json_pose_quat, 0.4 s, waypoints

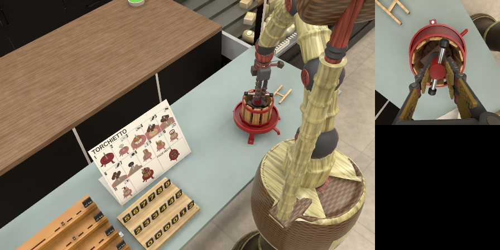R 473 -244 221, 0 0 -100, -85 53 0, 35. Base. Camera -272 726 1415, 52 -38 -76, -64 -77 -5
{"arm": {"position": [0.473, -0.244, 0.221], "rotation": [0.001, -0.485, 0.875, 0.000], "gripper": 0.035}, "base": [0.000, 0.000, 0.000]}

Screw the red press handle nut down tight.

{"arm": {"position": [0.473, -0.245, 0.221], "rotation": [0.002, -0.454, 0.891, -0.002], "gripper": 0.022}}
